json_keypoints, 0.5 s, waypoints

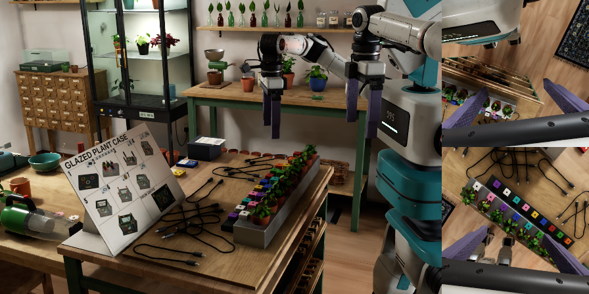R 456 -162 289, 0 0 -100, 0 -100 0, 128. L 281 120 374, 0 0 -100, 0 100 0, 128. Base. Camera 715 1211 721, -7 -94 -33, -100 8 -3
{"right": {"points": [456.1, -161.9, 409.3, 456.2, -87.6, 289.4, 456.0, -235.6, 289.1]}, "left": {"points": [281.3, 120.7, 494.2, 280.9, 194.5, 374.0, 281.2, 46.5, 374.4]}, "base": [0.0, 0.0, 0.000]}

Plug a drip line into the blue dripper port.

{"right": {"points": [455.4, -161.7, 409.7, 455.4, -87.6, 289.7, 455.3, -235.6, 289.7]}, "left": {"points": [280.2, 120.8, 494.5, 280.1, 194.5, 374.2, 280.4, 46.5, 374.7]}, "base": [40.0, -5.1, -0.281]}
